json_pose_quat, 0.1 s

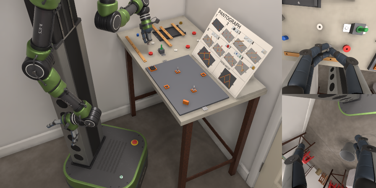R -82 -238 718, -52 -11 -85, 85 -6 -52, 126, tips 0 -75 146, 12 74 147, -12 74 147. L 167 445 860, -1 9 -100, 65 -76 -8, 0, tips 0 7 145, 12 -8 147, -12 -4 146. Base. Camera 608 -1019 1869, -23 69 -69, 96 29 -4
{"right": {"position": [-0.082, -0.238, 0.718], "rotation": [0.148, -0.689, -0.670, 0.235], "gripper": 0.126, "thumb": [0.000, -0.075, 0.146], "index": [0.012, 0.074, 0.147], "middle": [-0.012, 0.074, 0.147]}, "left": {"position": [0.167, 0.445, 0.860], "rotation": [0.045, -0.937, -0.346, -0.012], "gripper": 0.000, "thumb": [0.000, 0.007, 0.145], "index": [0.012, -0.008, 0.147], "middle": [-0.012, -0.004, 0.146]}, "base": [0.000, 0.000, 0.000]}

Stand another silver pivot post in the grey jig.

{"left": {"position": [0.167, 0.445, 0.874], "rotation": [0.044, -0.937, -0.347, -0.011], "thumb": [0.000, 0.003, 0.144], "index": [0.012, -0.003, 0.145], "middle": [-0.012, -0.003, 0.146]}}
